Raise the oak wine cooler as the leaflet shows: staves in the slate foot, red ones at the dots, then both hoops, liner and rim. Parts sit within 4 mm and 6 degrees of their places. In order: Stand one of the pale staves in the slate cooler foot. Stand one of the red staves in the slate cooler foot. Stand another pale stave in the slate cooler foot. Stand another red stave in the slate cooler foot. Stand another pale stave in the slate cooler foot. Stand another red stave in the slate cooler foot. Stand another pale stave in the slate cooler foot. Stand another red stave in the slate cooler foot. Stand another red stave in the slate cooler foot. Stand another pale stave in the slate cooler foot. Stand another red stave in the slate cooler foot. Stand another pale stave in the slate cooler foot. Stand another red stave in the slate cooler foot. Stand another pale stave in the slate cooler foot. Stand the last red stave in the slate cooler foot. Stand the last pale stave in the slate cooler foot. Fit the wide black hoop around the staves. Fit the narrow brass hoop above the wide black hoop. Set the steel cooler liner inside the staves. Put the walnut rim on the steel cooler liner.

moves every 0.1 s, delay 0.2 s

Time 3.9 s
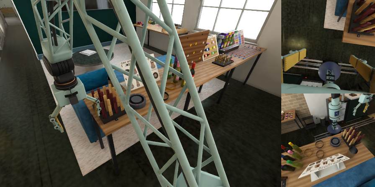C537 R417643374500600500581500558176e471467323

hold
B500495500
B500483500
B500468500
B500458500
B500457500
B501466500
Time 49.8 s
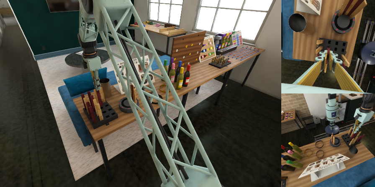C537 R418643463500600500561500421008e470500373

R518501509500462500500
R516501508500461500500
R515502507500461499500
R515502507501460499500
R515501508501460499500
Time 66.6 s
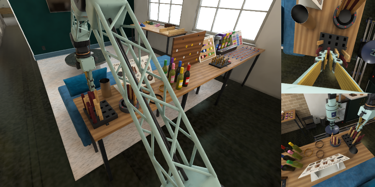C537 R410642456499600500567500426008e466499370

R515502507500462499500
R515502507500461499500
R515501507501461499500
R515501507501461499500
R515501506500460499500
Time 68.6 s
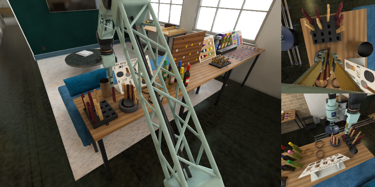C537 R442644471500600499458501591008e482499379

R518502510500482500500
R522504515500491499500
R527505519
R523505518
R516504513
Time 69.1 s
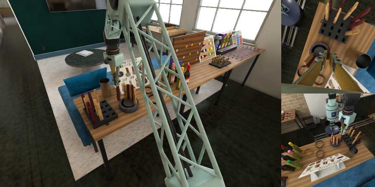C537 R452645476500600500423500563008e487500382

R507501506
hold
hold
R500500500
hold
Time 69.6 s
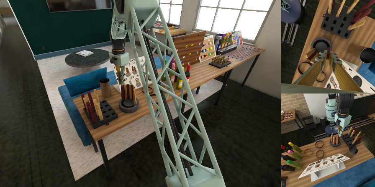C537 R459647482500600500423500563008e491503385

R502504502
R504508504
R503514504500499501500
R501515502
R500516500
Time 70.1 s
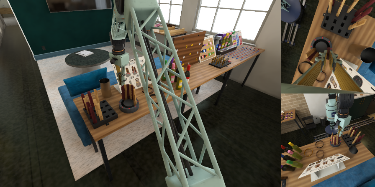C537 R460648483501600500423501563008e491504386

R500516500
R500515500
R500512500
R500507500
hold
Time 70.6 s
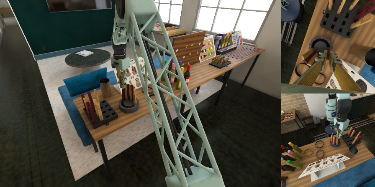C537 R460657483500600500422500563008e491508389

hold
R500501500500500500517
hold
hold
hold
hold
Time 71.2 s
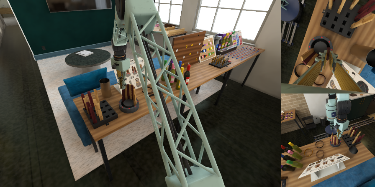C537 R460658483500600500422500563012e491508390

hold
R500496500
R500487500
R497476500
R493465498
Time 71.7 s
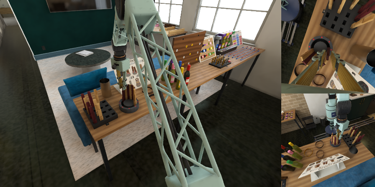C537 R460658483500600500422500563026e491508389

R481466494500501500500
R463479489500503500500
R445493484499506499500
R435501481499508499500
R431500480499509500500
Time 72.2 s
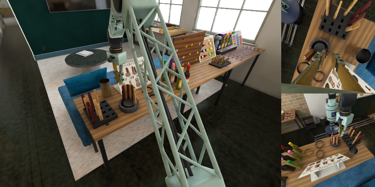C537 R452644481499600501423499564026e488502383

R431499480500509501500
R431501480500509501500
R431501480500509501500
R438504482500508501500
R449510485500505501500
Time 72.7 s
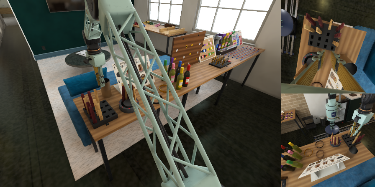C537 R414643470501600500436501577026e464508378

R465521490500502502500
R482533496
R495536499
R500529500
R501517500
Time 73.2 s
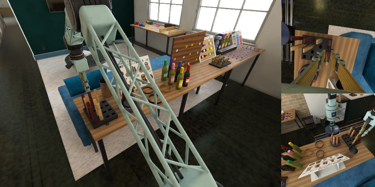C537 R394653464501600500441501581026e453517378

hold
hold
hold
R500500500
R500501500500500500474
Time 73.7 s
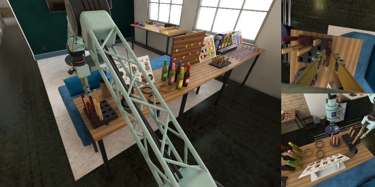C537 R394659464500600500441500581026e453519379

hold
hold
hold
hold
hold
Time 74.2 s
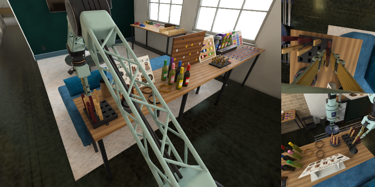C537 R394660464500600500441500581010e453518379

hold
hold
R500496500
R500488500
R500473500
R500455500
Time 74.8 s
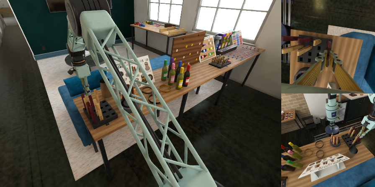C537 R394659464500600500441500581008e453518379

R500440500
R500433500
R500432501
R501432500
R507436500
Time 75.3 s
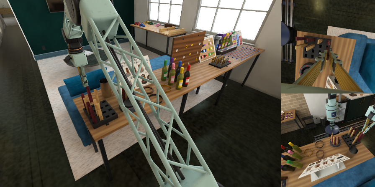C537 R394635464499600501441499581008e457508373

R518448501
R532467502499499499500
R547488502499498500500
R554506501499496500500
R553517502499495499500
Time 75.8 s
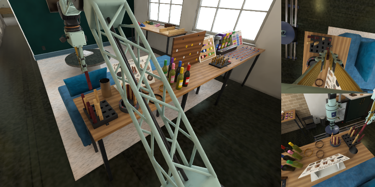C537 R401606465500600501440499580008e465497367

R549525502499494498500
R551533502500493498500
R555538502500493499500
R557539502500493499500
R557539502500493499500
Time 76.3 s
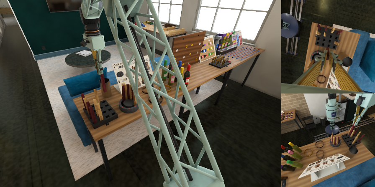C537 R428616465500600500433500574008e479490367

R556538501500493499500
R555537501501493499500
R552535501501495499500
R549529500
R543521498500499498500
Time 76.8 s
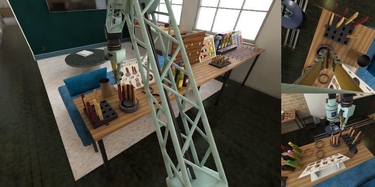C537 R457637466499600500424499565008e493489372

R536513496
R525506497
R514502498
hold
R501500500
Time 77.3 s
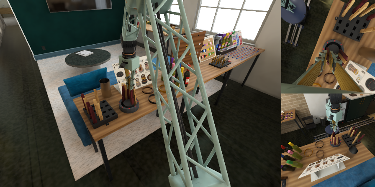C537 R478647465499600500422499563008e502489375

hold
R500500500
R501502500
R503506502
R504511503
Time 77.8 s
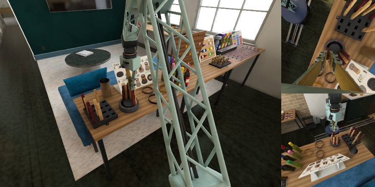C537 R480647465500600500422500563008e503489375

R502514503
R500516501
R500516500
R500515499
R500512500
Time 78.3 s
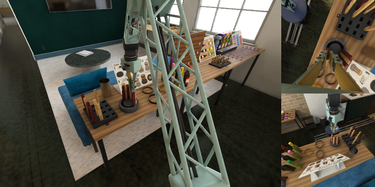C537 R481653466500600500422500563008e503492378

R500509500
hold
hold
R500500500500500500517
hold
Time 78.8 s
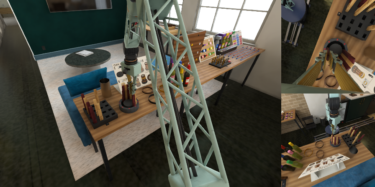C537 R481658466500600500422500563008e502494381

hold
hold
hold
hold
hold
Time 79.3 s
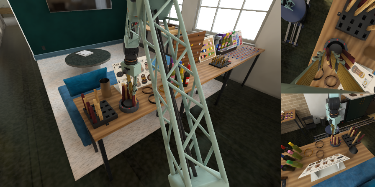C537 R481658466500600500422500563026e502494381

R500493500
R500485499
R498472498
R493464496
R481469489500501500500
